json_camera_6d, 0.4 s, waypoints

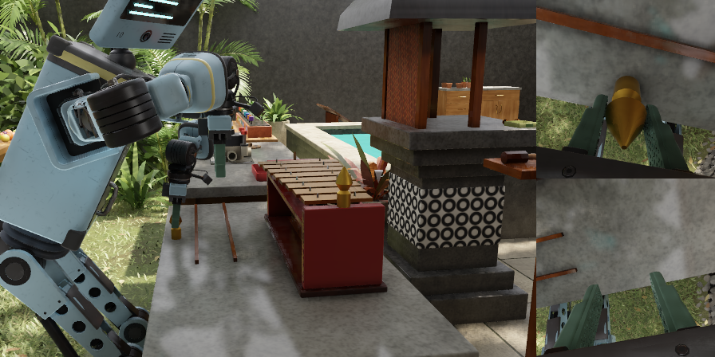R -106 -21 1146, 0 98 22, 14 22 -97, 48. L -274 128 1541, -11 98 19, 14 20 -97, 36. Base. Camera 506, -1 -98 -22
{"right": {"position": [-0.106, -0.021, 1.146], "rotation": [0.991, -0.034, 0.131, 0.135, 0.217, -0.967], "gripper": 0.048}, "left": {"position": [-0.274, 0.128, 1.541], "rotation": [0.983, 0.084, 0.162, 0.142, 0.204, -0.969], "gripper": 0.036}, "base": [0.000, 0.000, 0.000]}

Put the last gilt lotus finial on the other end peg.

{"right": {"position": [-0.106, -0.021, 1.146], "rotation": [0.991, -0.034, 0.131, 0.135, 0.217, -0.967], "gripper": 0.048}, "left": {"position": [-0.271, 0.112, 1.540], "rotation": [0.983, 0.084, 0.162, 0.143, 0.204, -0.969], "gripper": 0.000}, "base": [0.000, 0.000, 0.000]}
